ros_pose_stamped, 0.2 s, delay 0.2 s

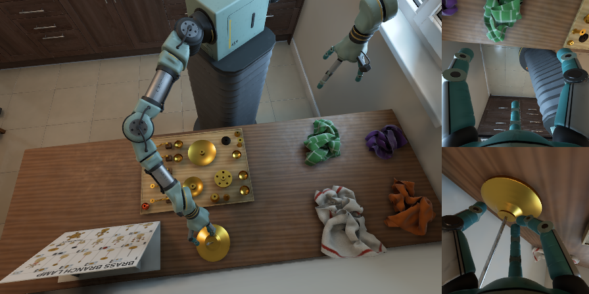R 560 -590 61, 56 -2 -83, 3 100 0, 38, tips 0 -62 147, 9 5 147, -8 5 147. L 471 113 397, 0 0 -100, 0 -100 0, 142, tips 0 82 147, 71 -41 147, -71 -41 147. Base. Camera 623 -553 1010, -31 25 -92, 66 75 -2
right_pose: {position: {x: 0.5596, y: -0.5903, z: 0.0615}, orientation: {x: 0.014, y: 0.956, z: -0.006, w: 0.294}}
right_gripper: {position: 0.0384}
right_thumb: {thumb_x: 0.0000, thumb_y: -0.0616, thumb_z: 0.1467}
right_index: {index_x: 0.0090, index_y: 0.0052, index_z: 0.1468}
right_middle: {middle_x: -0.0083, middle_y: 0.0047, middle_z: 0.1467}
left_pose: {position: {x: 0.4713, y: 0.1127, z: 0.3965}, orientation: {x: -1.000, y: -0.001, z: 0.001, w: 0.001}}
left_gripper: {position: 0.1421}
left_thumb: {thumb_x: 0.0000, thumb_y: 0.0820, thumb_z: 0.1466}
left_index: {index_x: 0.0711, index_y: -0.0410, index_z: 0.1465}
left_middle: {middle_x: -0.0711, middle_y: -0.0411, middle_z: 0.1465}
base: {forward: 0.0000, left: 0.0000, turn_left: 0.000}

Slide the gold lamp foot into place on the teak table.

right_pose: {position: {x: 0.5680, y: -0.5850, z: 0.0621}, orientation: {x: 0.076, y: 0.950, z: -0.013, w: 0.303}}
right_gripper: {position: 0.0381}
right_thumb: {thumb_x: 0.0000, thumb_y: -0.0618, thumb_z: 0.1466}
right_index: {index_x: 0.0088, index_y: 0.0053, index_z: 0.1469}
right_middle: {middle_x: -0.0085, middle_y: 0.0045, middle_z: 0.1469}
left_pose: {position: {x: 0.4713, y: 0.1125, z: 0.3965}, orientation: {x: -1.000, y: -0.001, z: 0.000, w: 0.000}}
